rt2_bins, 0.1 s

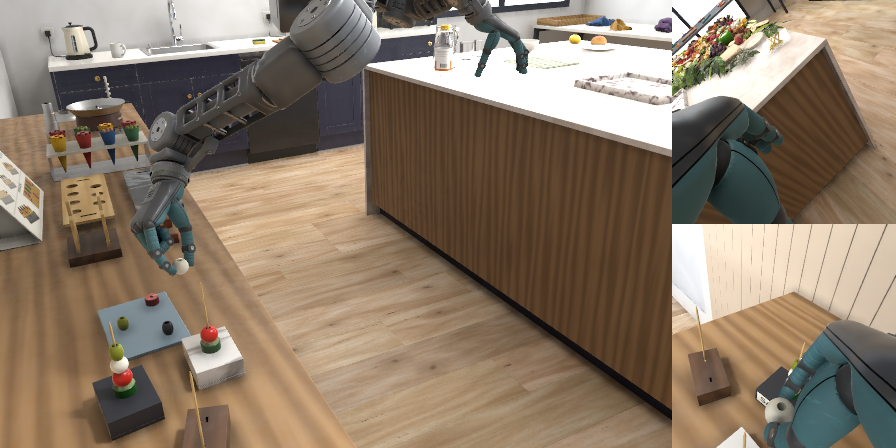R -306 -509 201, 28 -30 -91, -72 -70 0, 10, tips 15 30 124, 15 64 125, 6 45 63, -10 43 56. L 460 -6 379, 0 0 -100, -100 0 0, 96, tips 15 12 123, 21 -106 124, 4 -106 125, -13 -107 122. Base. Camera -175 -1371 632, 14 90 -41, 99 -17 -4

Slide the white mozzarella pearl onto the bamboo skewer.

0 129 128 128 128 128 128 255 128 128 128 128 128 128 128 128 128 128 128 128 128 128 128 128 128 128 0 128 128 128 128 128 128 128 128 128 128 128 128 128 128 128
